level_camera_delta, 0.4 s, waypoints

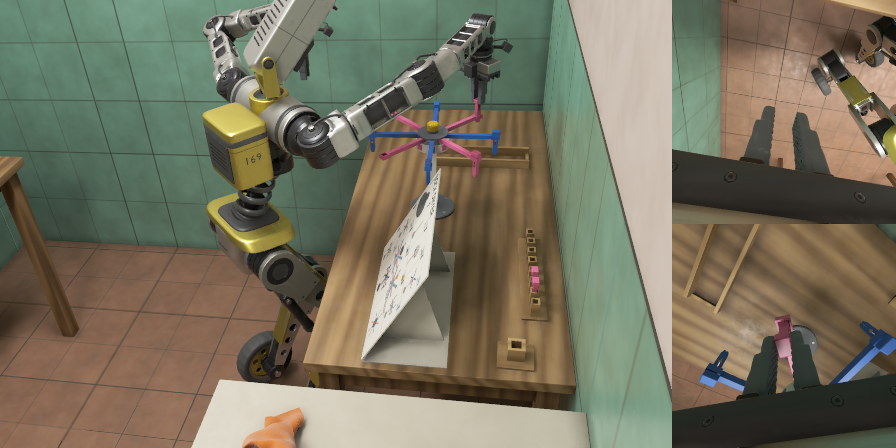R 336 867 1801, 0 100 0, 57 0 -82, 15. L -163 849 2018, 0 100 0, -23 0 -97, 20. Base. Camera 1165, -5 58 82, 100 8 0

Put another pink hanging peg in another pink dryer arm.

R501532499500500500485 L500500500 B500500500
